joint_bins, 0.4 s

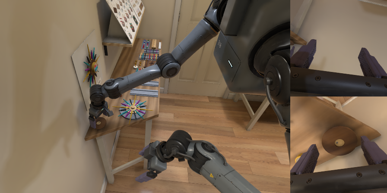R joints 34 -8 -21 42 2 -72 42, 600 -81 54, 12 -5 -99, 38 92 0, 94. L joints -18 46 -44 130 31 -63 31, 329 210 156, 56 0 -83, 0 100 0, 94. Torso joints 669. Base. Camera 305 520 794, 5 -74 -67, -100 -9 3

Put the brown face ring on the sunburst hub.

146 123 133 83 126 154 128 254 128 128 128 128 129 128 128 255 128 128 128 128
